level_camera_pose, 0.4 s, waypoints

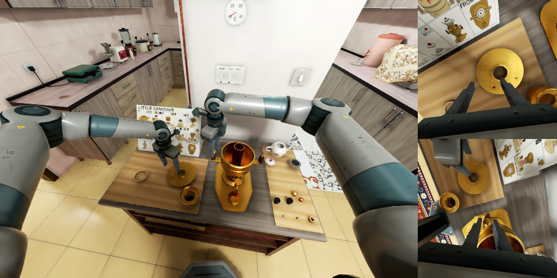R 24 501 452, 0 100 0, 54 0 84, 32. L -206 642 464, 0 100 0, 88 0 -47, 74. Camera 1515, 0 68 73, 100 0 0
R506625363500600500554500584032 L448661366500600500588500453074

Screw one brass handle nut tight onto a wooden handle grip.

R506625363500600500549500587002
